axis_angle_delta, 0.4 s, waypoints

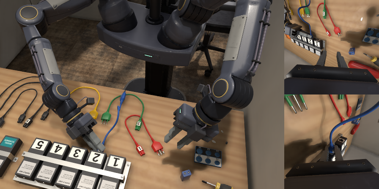R 626 78 37, 25 78 -57, -13 61 78, 18. L 556 306 155, 30 -40 -87, -18 87 -46, 34. Camera 865 347 739, -57 -26 -78, -42 91 0

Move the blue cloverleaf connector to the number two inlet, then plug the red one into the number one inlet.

right position: -0.3 0.0 0.0; rotation: 0.05 -0.61 -0.79 0.7; gripper: 0.0
left position: -0.1 0.0 0.0; rotation: 0.35 0.42 -0.84 0.1
